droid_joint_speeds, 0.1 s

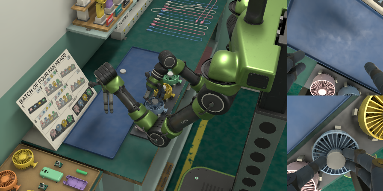R joints -19 -1 133 22 -98 154, 415 -62 86, -1 0 -100, -57 -82 1, 27, tips 0 -23 145, 12 21 146, -12 23 147. L joints -7 28 108 35 -109 141, 581 104 166, 0 0 -100, 42 -91 0, 103, tips 0 61 146, 12 -59 146, -12 -59 147. Torso joints 544. Base. Camera -18 1197 1348, 27 -68 -68, -93 -37 0

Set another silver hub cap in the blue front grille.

[0.00, -0.01, 0.00, 0.00, 0.02, -0.01, 0.90, 0.000, 0.000, 0.000, 0.000, 0.000, 0.000, 0.000, 0.000, 0.000, 0.00, 0.00, 0.00, 0.00, 0.00, 0.00, 0.18, 0.000, 0.000, 0.000, 0.000, 0.000, 0.000, 0.000, 0.000, 0.000, 0.000, 0.000, 0.000, 0.00]
